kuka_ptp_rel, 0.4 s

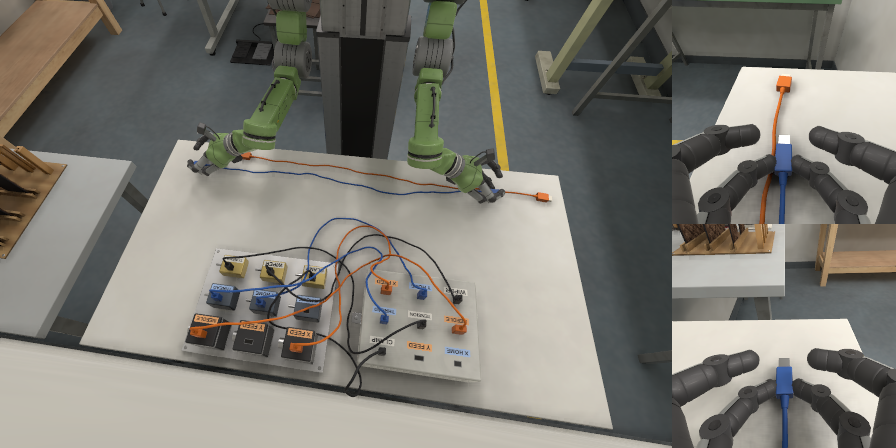R joints 4 -40 45 93 85 109 -45, 335 -434 859, 1 -87 -50, -100 -1 0, 36, tips 18 -26 131, 18 26 131, -18 13 146, -18 -13 146. L joints -2 -51 68 74 82 115 -38, 330 407 856, -3 86 -50, 100 3 -1, 36, tips 18 26 130, 18 -26 131, -18 -13 146, -18 13 147. Torso joints 683. Base. Camera 865 65 1580, -46 -9 -89, -14 99 -3

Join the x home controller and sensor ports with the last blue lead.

R: PTP_REL {A1 -1.08, A2 -0.79, A3 2.55, A4 1.22, A5 -2.02, A6 3.48, A7 -3.84}
L: PTP_REL {A1 -0.91, A2 -1.30, A3 2.71, A4 1.21, A5 -1.92, A6 3.13, A7 -3.55}
L: GRIP(36.0)
